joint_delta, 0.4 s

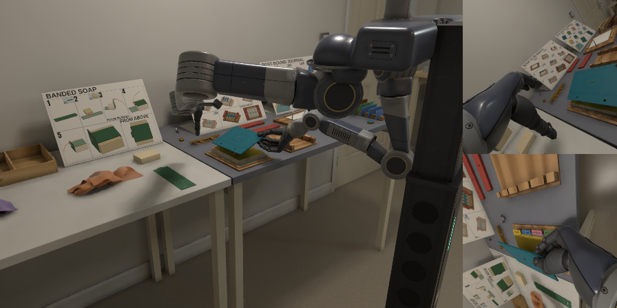R joints 40 -10 -47 112 -9 -50 154, 517 -144 95, 94 33 -2, 11 -36 -93, 0, tips 15 39 124, 22 54 125, 4 52 125, -12 51 121, -28 50 109. L joints 35 96 -117 71 16 23 80, 643 60 193, 30 -44 -85, -48 70 -53, 96, tips 15 12 123, 21 -106 124, 4 -106 125, -13 -107 122, -28 -104 102. Torso joints 633. Base. Camera -256 995 583, 58 -72 -38, -78 -62 -2

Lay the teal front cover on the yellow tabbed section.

R502487517492531527484500t500521492i498489495m501494497r500500500l500500500 Lt500500500 B500500500
